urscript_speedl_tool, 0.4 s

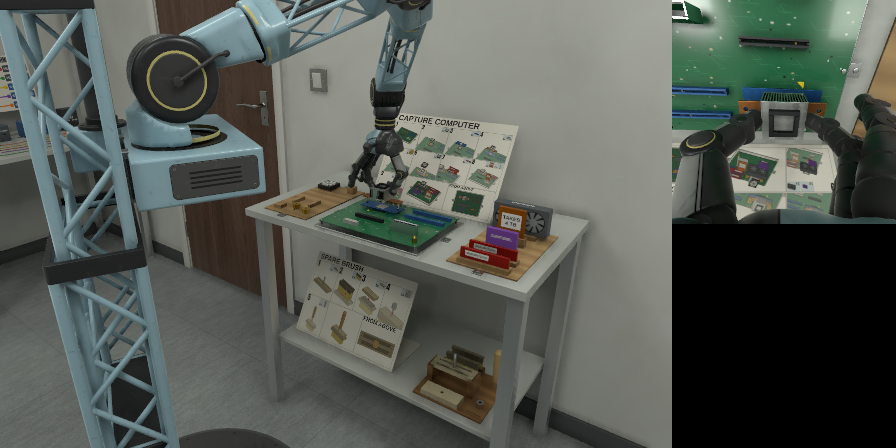R 131 478 1468, -2 100 2, -78 -3 63, 50, tips 0 -38 176, 30 95 176, 0 35 178, -30 102 174. Base. Camera 570, -1 38 93, 100 2 0

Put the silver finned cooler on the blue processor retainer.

speedl(in_tool([0.001, 0.001, 0.022, 0.00, 0.00, 0.00]), a=5)
rq_move(196)
set_thumb([0.000, 0.000, 0.000])
set_index([0.000, 0.000, 0.000])
set_middle([0.000, 0.000, 0.000])
set_ring([0.000, 0.000, 0.000])
set_base([0.000, 0.000, 0.000])
